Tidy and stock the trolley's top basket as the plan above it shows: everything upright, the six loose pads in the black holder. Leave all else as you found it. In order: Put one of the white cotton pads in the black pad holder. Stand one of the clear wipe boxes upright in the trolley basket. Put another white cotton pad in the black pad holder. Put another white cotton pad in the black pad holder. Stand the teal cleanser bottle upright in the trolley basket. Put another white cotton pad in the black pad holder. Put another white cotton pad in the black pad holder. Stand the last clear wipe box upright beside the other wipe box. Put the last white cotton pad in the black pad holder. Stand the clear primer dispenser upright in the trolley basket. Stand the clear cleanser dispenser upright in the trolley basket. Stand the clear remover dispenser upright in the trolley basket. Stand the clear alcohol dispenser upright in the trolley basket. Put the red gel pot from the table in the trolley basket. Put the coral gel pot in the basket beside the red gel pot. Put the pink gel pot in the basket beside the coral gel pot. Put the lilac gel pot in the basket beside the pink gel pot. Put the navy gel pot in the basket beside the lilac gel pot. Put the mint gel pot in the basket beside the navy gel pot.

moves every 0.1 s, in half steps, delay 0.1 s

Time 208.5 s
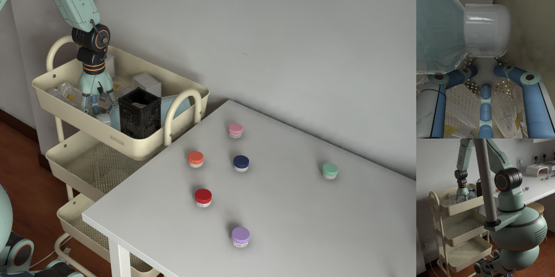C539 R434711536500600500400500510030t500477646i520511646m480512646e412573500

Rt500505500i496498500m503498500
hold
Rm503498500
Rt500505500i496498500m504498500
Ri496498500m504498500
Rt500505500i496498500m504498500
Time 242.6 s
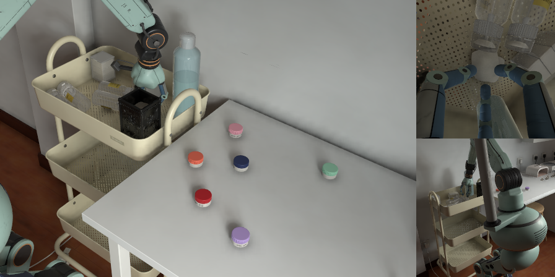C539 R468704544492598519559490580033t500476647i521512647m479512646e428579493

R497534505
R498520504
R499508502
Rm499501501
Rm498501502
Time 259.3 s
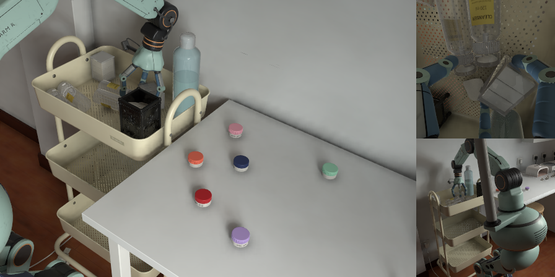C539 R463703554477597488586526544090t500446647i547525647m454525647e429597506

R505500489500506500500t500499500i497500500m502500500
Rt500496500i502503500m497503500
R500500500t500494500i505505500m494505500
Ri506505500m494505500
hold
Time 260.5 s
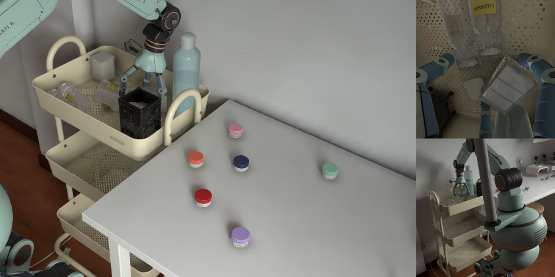C539 R465701552476597489588526541105t500440647i553530647m447530647e430595504

R510452503501508494500
R508460497502514487500
R508476493505520480500t500507500i496498500m504498500
R510488489507526477500t500512500i490495500m509495500
R510494485508528475500m509495500
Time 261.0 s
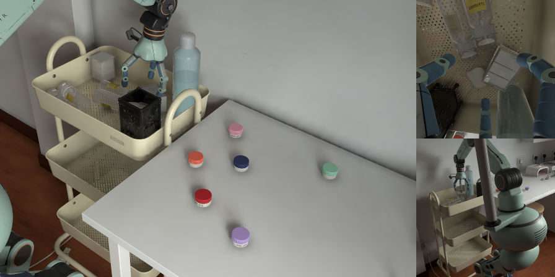C539 R467692551487599495594514530100t500443647i551529647m449529647e427586501

R511500483508528475500t500497500i500500499m500500499
R511504483509528478500t500498500i498499500m502499500
R512508484511528477500t500497500i497498500m504498500
R512508484513526478500t500502500m504498500
R511508486511524481500t500504500m504498500
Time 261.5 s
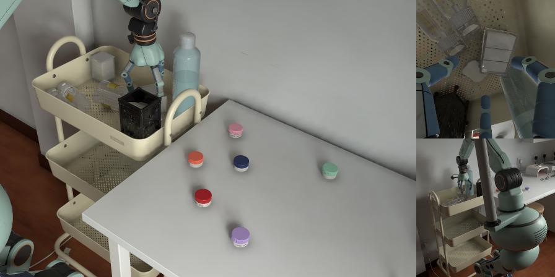C539 R471693547509600504600491503087t500447647i544525647m456525647e421576496

R511508486510518485500
R511512486507512490500t500504500
R511510486t500503499i495497499m505497499
R510508489t500500499i499500500m501500500
R507506495t500501500m499500500
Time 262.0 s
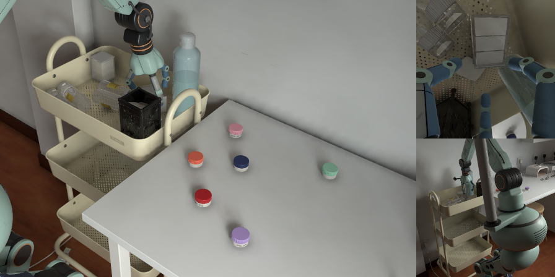C539 R475695544519598509598482490077t500452647i540523646m461523647e420573493

Ri502501500m498501500
R500500500
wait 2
R502506501
R504516502
R505530503
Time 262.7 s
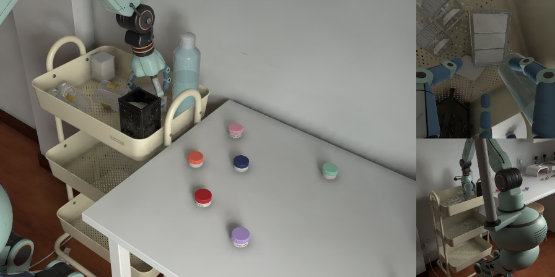C539 R475696543519598509598482491079t500453647i541524647m459524647e421573494

R506538505
R506540505
R505536503
R505524503
R504512502
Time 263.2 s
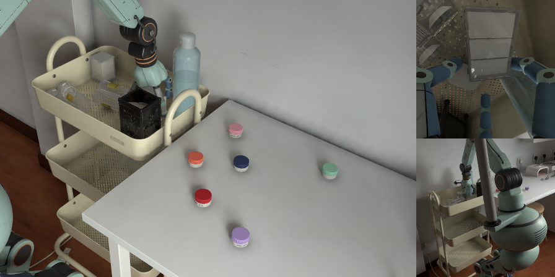C539 R477706544518598509598482491079t500453647i541524646m459524647e425580497

hold
hold
Rt500506500i495497500m505497500
Rt500502500i498499500m502499500
Rt500502500i497498500m503498500
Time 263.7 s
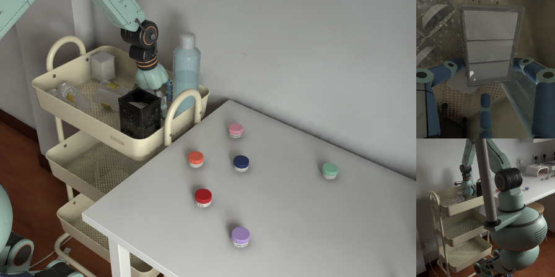C539 R477707544519598509598482491075t500455647i540523647m461523647e425581498

Rt500505500i496497500m504498500
hold
Rt500505500i496498500m504498500
Rt500501500i499500500m501499500
Rt500502499i498498499m502499499
Rt500503499i497497499
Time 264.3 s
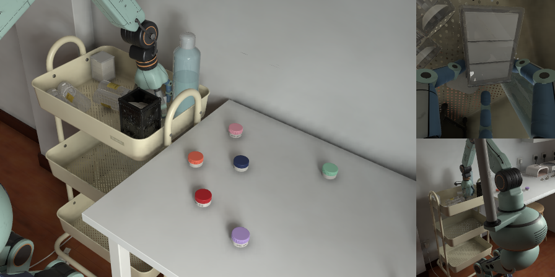C539 R477707544519598509598482491066t500460647i536521647m465520647e425581498

Rm502499500
hold
hold
R500494500
R500484500i498498500
R498472504499502502500t500502500m499500500
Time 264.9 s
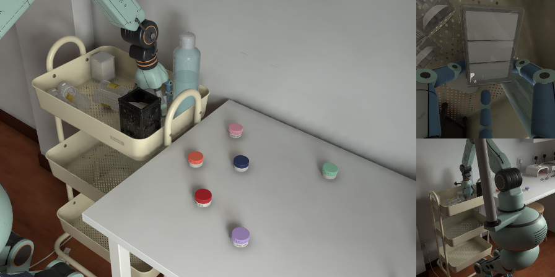C539 R477706544519598509598482491063t500460647i535521646m467519646e425581497

R496462507497502505500i499498500
R495456515495500511500
R494452522492500516500
R493452523490500520500
R493454523491500518500
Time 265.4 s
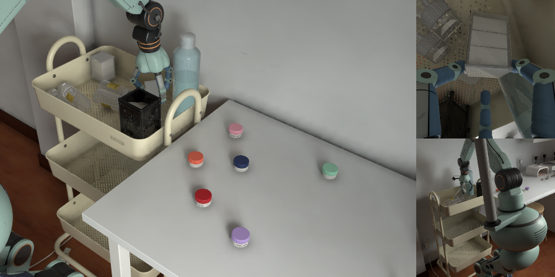C539 R476695548510599505599491490064t500460647i536521646m467519646e423578496

R495466520493500514500
R496478513496500509500
R497490505497500505500
hold
hold
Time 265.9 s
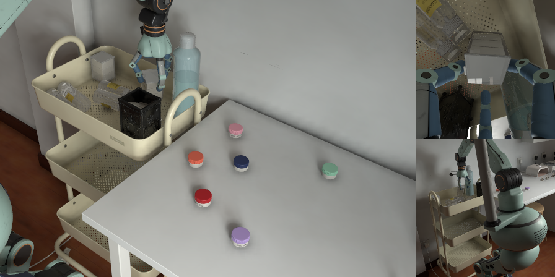C539 R474689551500600500600500491064t500461647i536521646m467519646e424580497

hold
hold
hold
R502502501
hold
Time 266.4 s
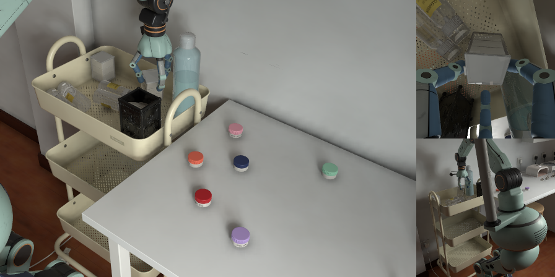C539 R474689551500600500600500491064t500461647i536521646m467519646e424580497

hold
hold
R493488505501494498500t500504499i495495499m503499499
R484474514500486496500i494495499m504498499
R469460532497474492500t500505499i493495499m505498499
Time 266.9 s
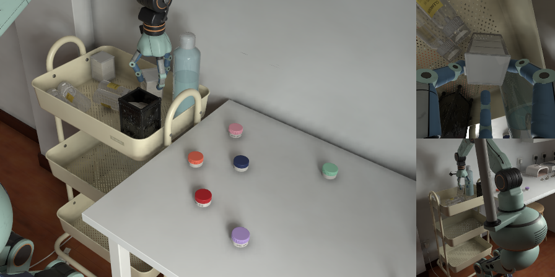C539 R474687552501600500600499494062t500461647i535521646m468518646e424579497

R453452546496464489500t500505499i494495499
R441454558495460488500
R437460561495460488500i496494499
R435466564495458488500
R435468564492458489500
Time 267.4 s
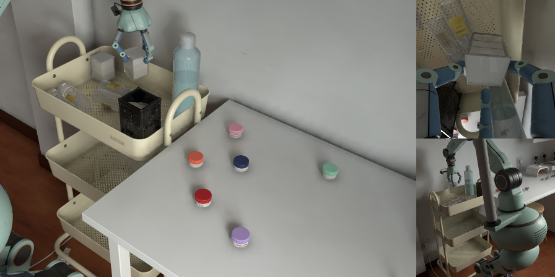C539 R460676566512599498595490528058t500461646i534521646m472517645e414575500

R434472566492460489500
R436476562492462489500
R450482547493470492500
R467490531495482496500
R486496515498492499500
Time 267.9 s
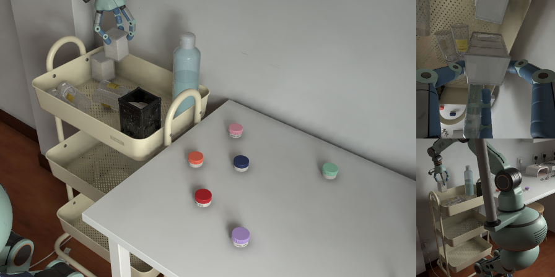C539 R445669581522598496580485558058t500461646i534521647m472517645e404577507

hold
hold
R501500498500500500500
R500502500
R500510500
R500522500
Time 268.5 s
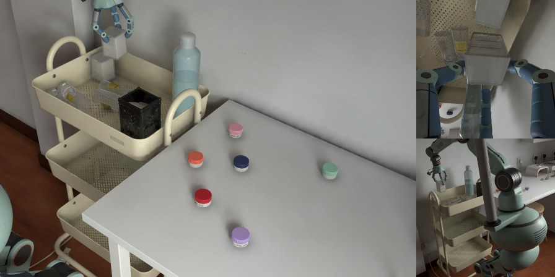C539 R444669582522597496578485560058t500461646i534521647m472517645e403577508

R503538499
R503550499499500502500
R502556501i496493499
R502556501499502502500
R500556500499502502500
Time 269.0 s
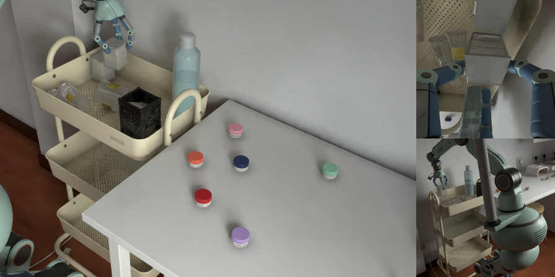C539 R444680582521598495579486560058t500461646i534521647m472517645e404582511

R501556498
R503550499501500503500
R500540500
R500528500
R500518500t500504500i496495499
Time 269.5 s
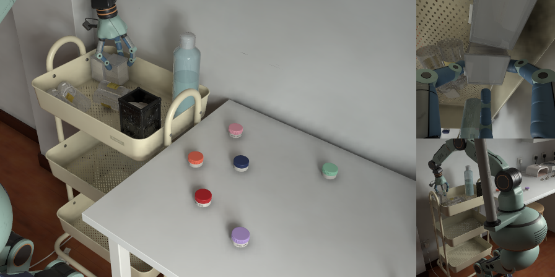C539 R444694582519598495579488560059t500461646i535520647m472517645e406589515

R500508500t500501500i499498500
Rt500499500i501501500m499501500
Rt500497500i503501500m497502500
Rt500495500i504502500m495503500
Rt500492500i507503500m490505501
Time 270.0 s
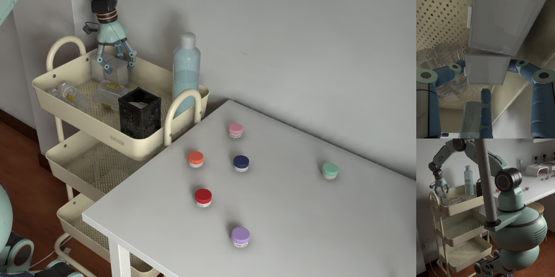C539 R444696582519598495579488560061t500460647i536521647m471517645e406590516

Rt500495500i504502500m491505501
Ri502501500
hold
Ri499500500m498501500
hold
hold
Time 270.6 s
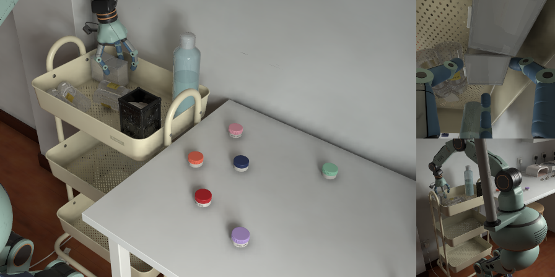C539 R444696582519598495579488560077t500454647i541524647m460523646e406590516

R500488500
R503476499
R505464494500504500500
R510460485502508501500
R518470473503512504500
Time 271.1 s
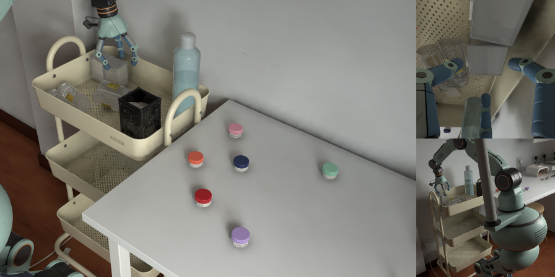C539 R445690581519598495580487558077t500454647i540524647m460523646e406587514

R522486464503516504500t500506500i495497500m505497500
R524498460503516504500t500512500i490494500m510494500
R525502459505518504500t500512500i490494500m510494500
R526504457505518504500t500512500i489493500m510494500
R526506455505518504500t500513500i489493500m510494500
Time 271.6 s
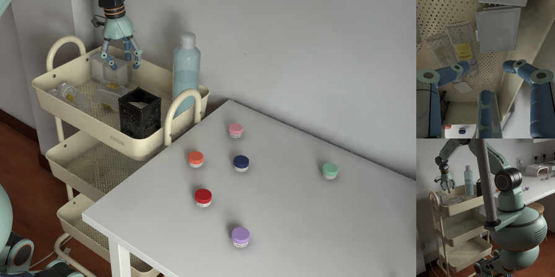C539 R451688571515599496589488545056t500465647i532519647m468518646e409580508

R526508460503518504500t500508500i490494500m510494500
R526510460503518504500t500506500i494497500m504498500
R525512459503518504500i496498499m504497500
R526510457503518504500t500504499i495497498m503498499
R525510459502518505500t500501500i499499500m502499500
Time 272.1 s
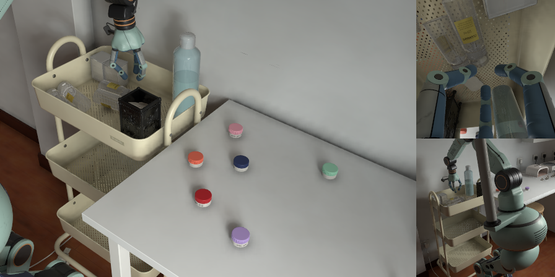C539 R458691560511599497595490529033t500476647i521512647m478513647e414577503

R524512460502518505500
R524514460505518504500
R525514459503518504500
R525514459502518505500
R524514460502518505500
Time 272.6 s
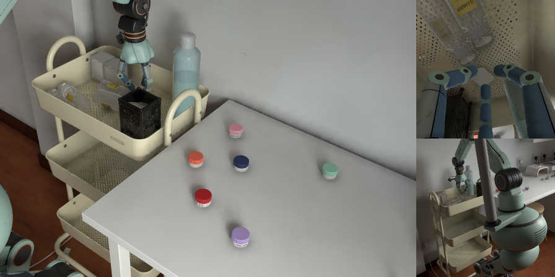C539 R464694549506600498599494512031t500477647i520511647m479512646e418576498

R524516460503516504500
R524518460503516504500
R523522462500518504500
R520524468500518504500
R514522476501514503500
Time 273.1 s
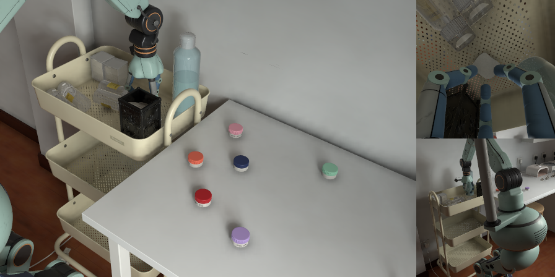C539 R470699538501600499600499495031t500477647i520511647m479512646e424576495

R509514487501508503500
R504508493
hold
R500500500
hold
hold
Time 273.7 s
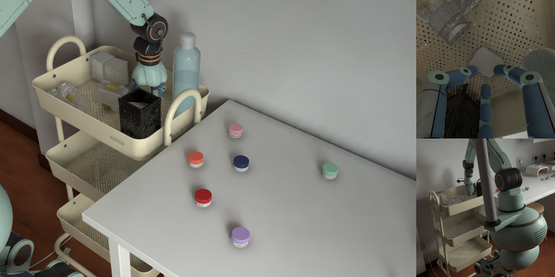C539 R472702535500600500600500490031t500477647i520511647m479512646e426578494

hold
R500512500
R500526500
R499538502
R501544503
R500536500
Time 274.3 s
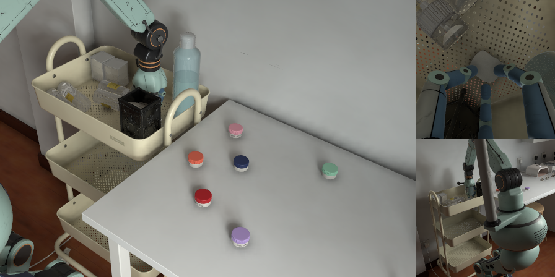C539 R472708536500600500600500490031t500477647i520511647m479512646e428581495

R500520500
R500508500
hold
Rt500505500i496498500m504498500
hold
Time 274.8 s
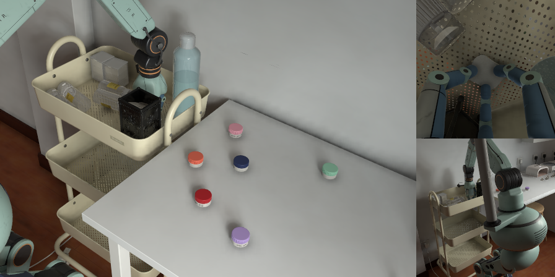C539 R472711536500600500600500490030t500477647i520511646m479512646e429584497

Rt500505500i496498500m504498500
Rt500505500i496498500m504498500
Rt500505500i496498500m504498500
Rt500505500m504498500
Rt500505500i496498500m504498500
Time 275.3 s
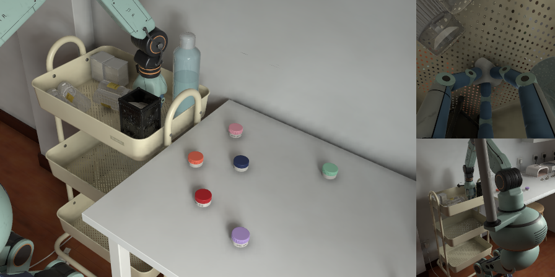C539 R472711536500600500600500490015t500486647i514508646m485509646e429584497

Rt500505500m503498500
Rt500505500i497498500m503498500
Rt500505500i497498500m503497500
Rt500501500i496498500m504497500
Ri496497500m504497500
Rt500500499i495496499m505496499
Rt500504498i497498498m503498498
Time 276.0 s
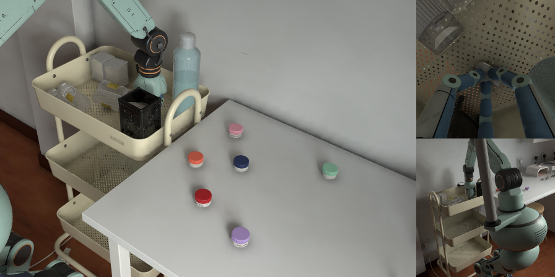C539 R472711536500600500600500490007t500490648i510506647m489506648e429584497

Rt500508497i493496496m507496496
Rt500512495i489494493m511494493
R498504499t500512495i488493493m512493493
R500496500
R500484500m512492493
R501466498
R501454498
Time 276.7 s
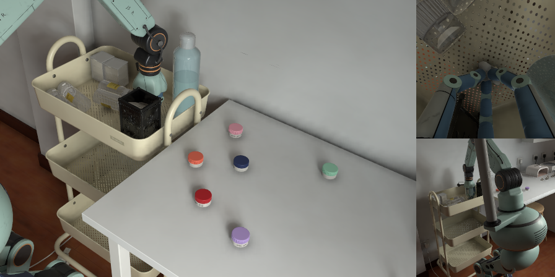C539 R472709536500600500600500490005t500492647i509507647m490507647e429583496

R500460500
R500474500
R500486500
R500496500
hold
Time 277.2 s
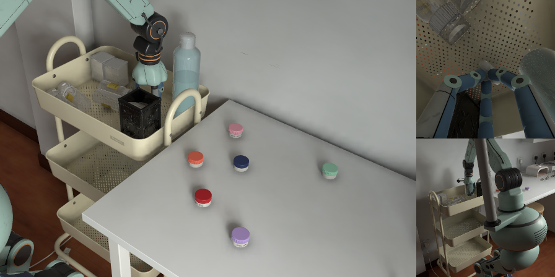C539 R472701536500600500600500490005t500492647i509507647m490507647e426578494

hold
R500478500500504500500
R499450497500510500500
R498416495500516500500
R498390490500522500500
R500376482500524500500
